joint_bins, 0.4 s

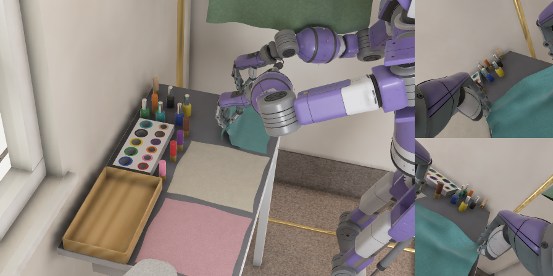R joints 31 38 -26 106 16 -61 35, 513 -226 75, 15 0 -99, 99 1 15, 0, tips 15 34 124, 22 49 125, 4 47 126, -13 47 121. L joints 86 16 -104 94 20 -74 98, 511 -26 75, 14 1 -99, -99 -1 -14, 0, tips 18 -37 124, 22 -50 126, 4 -45 124, -13 -47 122. Torso joints 495. Base. Camera 205 1520 1281, 18 -76 -63, -96 -26 4

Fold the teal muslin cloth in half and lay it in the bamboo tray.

134 127 129 129 129 125 127 0 128 128 128 128 128 128 128 128 128 128 128 128 132 129 132 129 129 127 125 0 128 128 128 128 128 128 128 128 128 128 128 128 128 128 128 128
